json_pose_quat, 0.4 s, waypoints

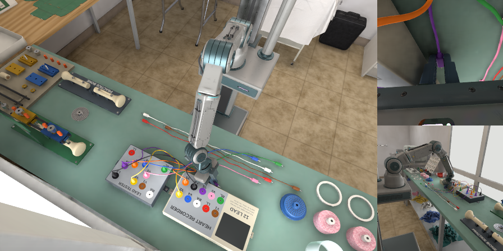R 641 211 16, 2 49 -87, -100 6 1, 12. Base. Camera 951 207 958, -46 -22 -86, -49 87 5
{"arm": {"position": [0.641, 0.211, 0.016], "rotation": [0.181, -0.662, 0.705, 0.176], "gripper": 0.012}, "base": [0.000, 0.000, 0.000]}

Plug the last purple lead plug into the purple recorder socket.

{"arm": {"position": [0.641, 0.211, 0.046], "rotation": [0.172, -0.670, 0.701, 0.172], "gripper": 0.000}}
